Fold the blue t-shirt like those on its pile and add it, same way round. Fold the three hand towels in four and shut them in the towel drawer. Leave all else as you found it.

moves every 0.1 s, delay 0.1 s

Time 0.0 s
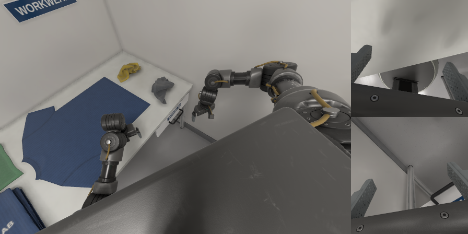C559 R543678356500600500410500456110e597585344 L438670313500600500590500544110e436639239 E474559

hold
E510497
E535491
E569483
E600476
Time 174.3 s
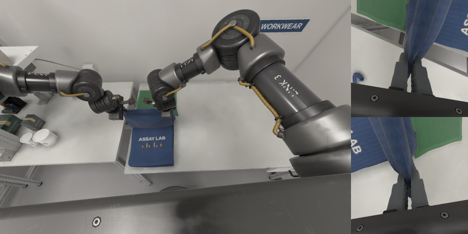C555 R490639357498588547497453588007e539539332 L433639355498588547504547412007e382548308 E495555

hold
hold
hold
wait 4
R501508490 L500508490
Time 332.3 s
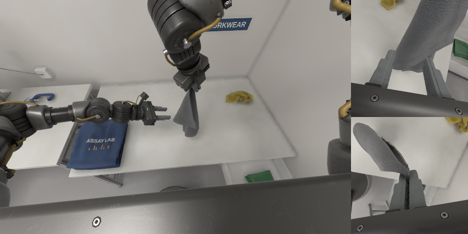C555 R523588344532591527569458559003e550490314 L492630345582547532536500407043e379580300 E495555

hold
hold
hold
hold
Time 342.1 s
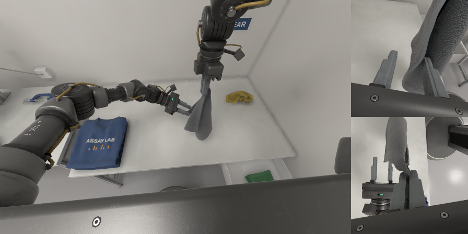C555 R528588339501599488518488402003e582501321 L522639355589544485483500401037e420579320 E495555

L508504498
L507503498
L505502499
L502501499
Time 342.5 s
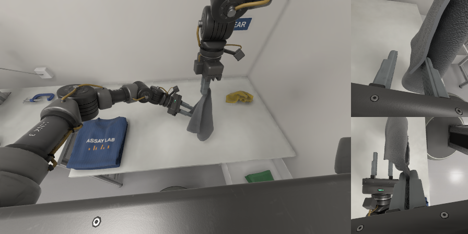C555 R528588339501599488518488402003e582501321 L525640355589544485484500401037e423581320 E495555

hold
hold
hold
hold
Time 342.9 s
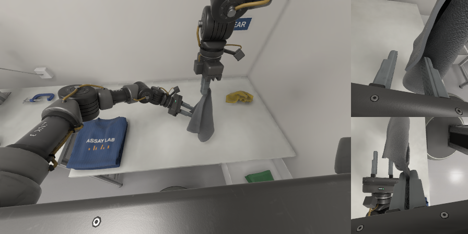C555 R528588339501599488518488402003e583501321 L525640354589544485484500401037e423581320 E495555

hold
hold
hold
hold
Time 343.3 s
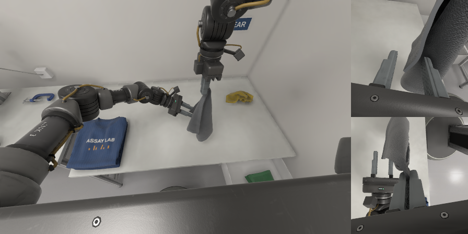C555 R528588339501599488518488402003e582501321 L525640354589544485484500401037e423581320 E495555

hold
hold
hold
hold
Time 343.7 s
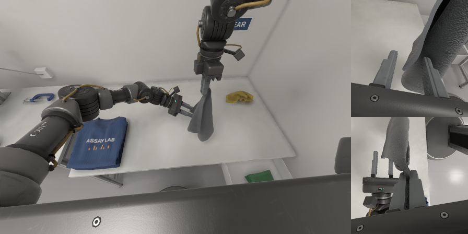C555 R528588339501599488518488402003e583501321 L525640354589544485484500401037e423581320 E495555

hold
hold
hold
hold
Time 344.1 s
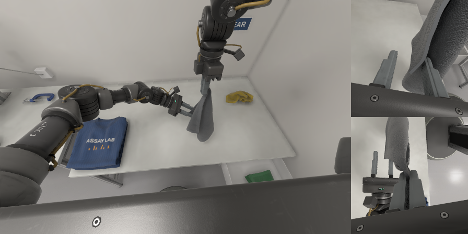C555 R528588339501599488518488402003e583501321 L525640354589544485484500401037e423581320 E495555

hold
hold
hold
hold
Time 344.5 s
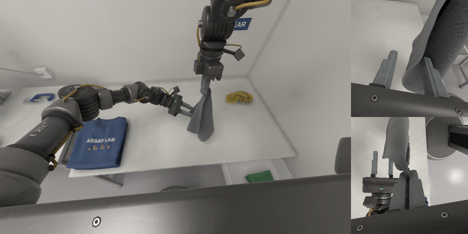C555 R528588339501599488518488402003e582501321 L525640354589544485484500401037e423581320 E495555

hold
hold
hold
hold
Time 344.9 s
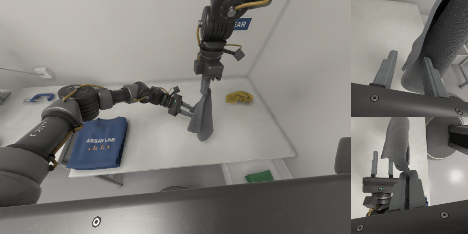C555 R528588339501599488518488402003e583501321 L525640354589544485484500401037e423581320 E495555

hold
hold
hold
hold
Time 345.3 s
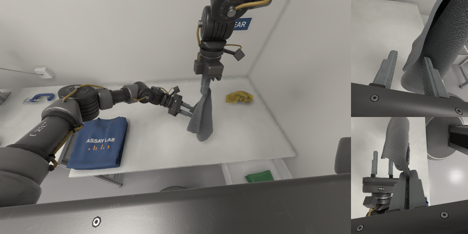C555 R528588339501599488518488402003e583501321 L525640354589544485484500401037e423581320 E495555

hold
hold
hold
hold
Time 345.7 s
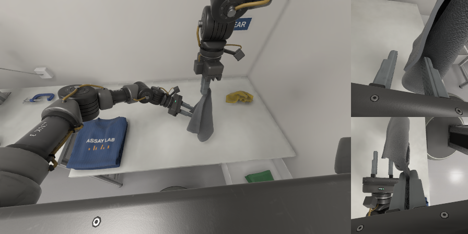C555 R528588339501599488518488402003e582501321 L525640354589544485484500401037e423581320 E495555

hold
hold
L501500500500500500495
L502500501500500500489
L503500501
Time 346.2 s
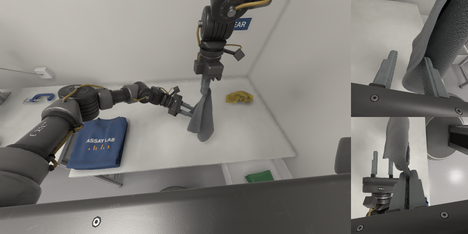C555 R528588339501599488518488402003e583501321 L525640355589544485484500401027e424581320 E495555

L503500500500500500493
L503501499
L503501499500500500490
L503501499501500500490
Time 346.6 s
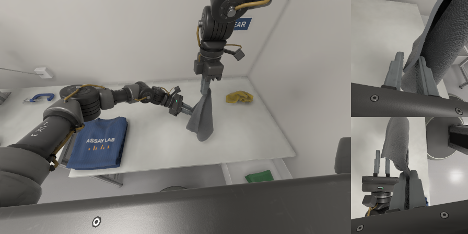C555 R528588339501599488518488402003e582501321 L526641355589544485484500401019e424581320 E495555

L503500499501500500504
hold
hold
L500500500
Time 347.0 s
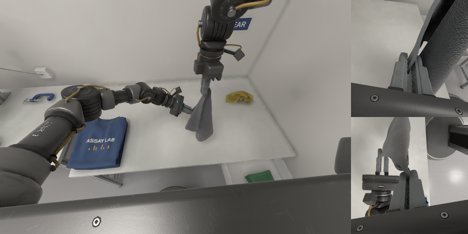C555 R528588339501599488518488402003e582501321 L527641354589544485483501401012e425581320 E495555

L500500500499500500494
L500500500500500500494
L500500500500500500494
hold
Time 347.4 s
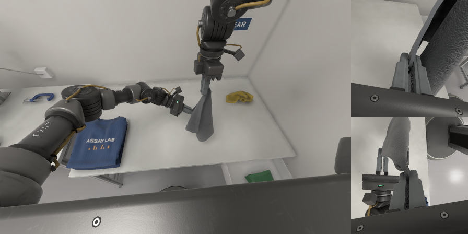C555 R528588339501599488518488402003e583501321 L528641354589544485483500401004e425581320 E495555

hold
hold
hold
hold
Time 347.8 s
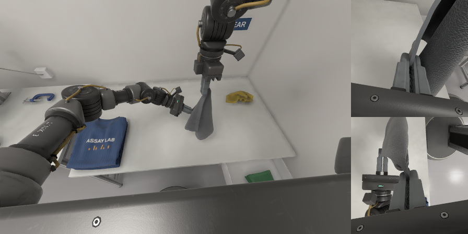C555 R528588339501599488518488402003e583501321 L527641354589544485483500401004e425582320 E495555

hold
hold
hold
hold
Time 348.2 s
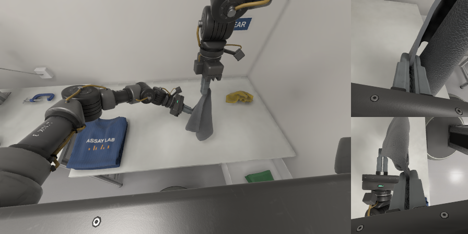C555 R528588339501599488518488402003e582501321 L527641354589544485483500401004e425582320 E495555

hold
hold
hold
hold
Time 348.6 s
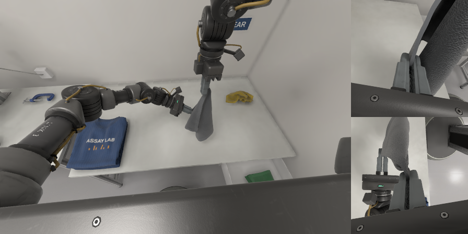C555 R528588339501599488518488402003e583501321 L527641354589544485483500401004e425582320 E495555

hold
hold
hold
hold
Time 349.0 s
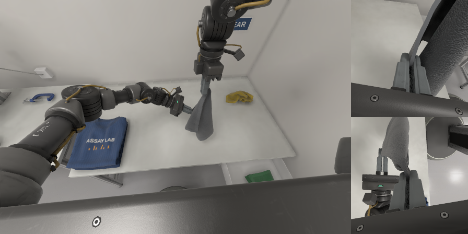C555 R528588339501599488518488402003e582501321 L527641354589544485483500401004e425582320 E495555

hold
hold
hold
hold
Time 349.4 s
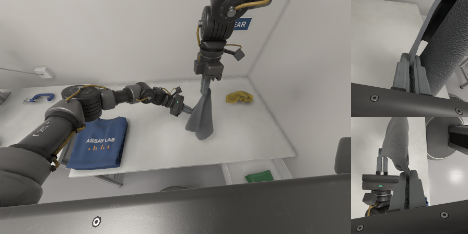C555 R528588339501599488518488402003e582501321 L527641354589544485483500401004e425582320 E495555

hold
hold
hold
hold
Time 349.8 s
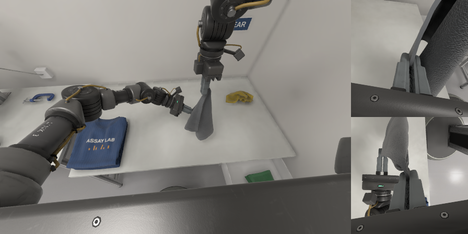C555 R528588339501599488518488402003e582501321 L527641354589544485483500401004e425582320 E495555

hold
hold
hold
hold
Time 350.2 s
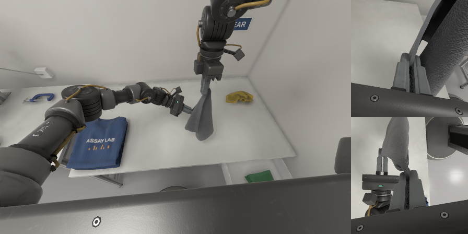C555 R528588339501599488518488402003e582501321 L527641354589544485483500401004e425582320 E495555

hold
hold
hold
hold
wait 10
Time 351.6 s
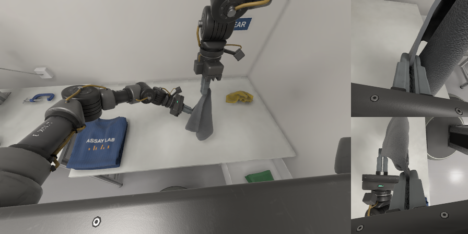C555 R528588339501599488518488402003e582501321 L527641354589544485483500401004e425582320 E495555

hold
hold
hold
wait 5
R500500500501497500500 L498499500500500501500
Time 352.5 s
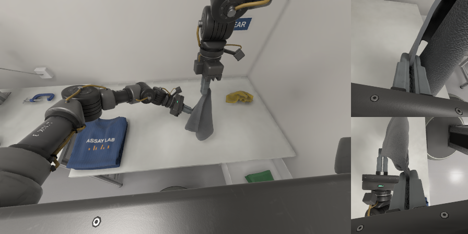C555 R528588339501599488518488402003e582501321 L527641354589544485483500401004e425582320 E495555

R500500500501493501500 L496498501
R500499500501491501500 L494497502500499502500
R501499500501490501500 L494496502
R501499501502487501500 L493495502501499502500
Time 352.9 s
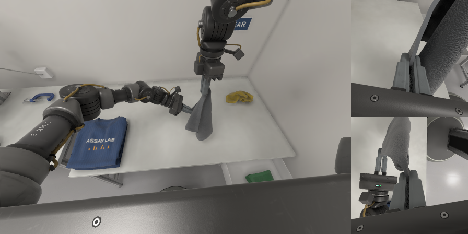C555 R529588339501599489526489404003e583501321 L526640355588546486484500401004e424581320 E495555

R501500502503484501500 L492495501501499502500e493491503
R502500502503481502500 L491494501501499503500e491487502
R502500502503481501500 L489493500501499504500
R503500503503480501500 L488492500502499505500
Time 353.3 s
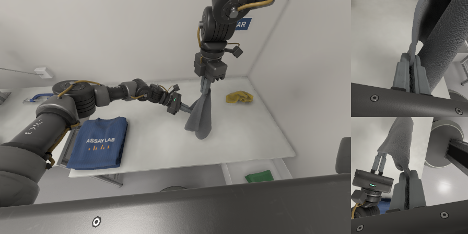C555 R529589340501600493548493413003e583500320 L522638356586549488486501401004e420576321 E495555

R503499503503481501500 L487491500503498506500
R503499504503481501500 L485490500502498506500
R503499503503481501500 L484488500502498506500
R503500503503480501500e503495495 L484487500502499505500
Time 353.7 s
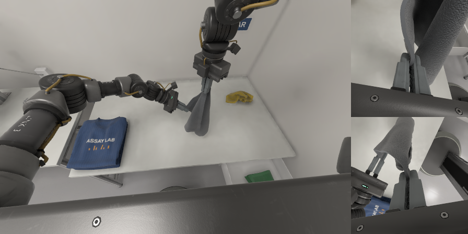C555 R530588341501600496566496425003e584499320 L518635356583555491488502401004e416572321 E495555

R503500504504480502500 L484487500503499505500
R503500504504481502500 L485487500502499505500
R503499504503481501500 L486487500502498506500
R504500504503480500500 L487487500502498507500
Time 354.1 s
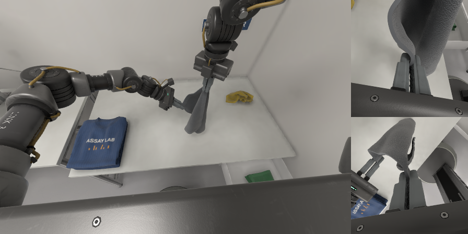C555 R531588343500600501583501444003e585497318 L512630356579561494489505401004e411565321 E495555

R504500504503480499500 L487488499503498507500
R504500504503480499500 L488488499503498507500
R504499504503480499500 L488488499503498507500
R504499504504480499500 L488486500503497508500
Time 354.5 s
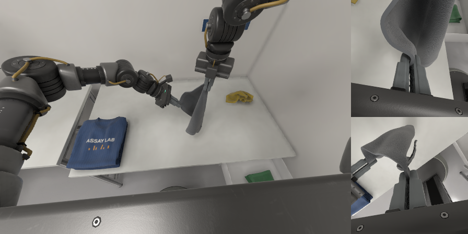C555 R533588344500600505594501467003e586497317 L507626356574568499492508401004e407558321 E495555

R504500504504480499500e501494496 L488486500503497508500
R504500504504480498500 L490486499503498508500
R504500505503480498500 L489487499503498508500
R504500505503480499500 L489487500504497508500e500475499
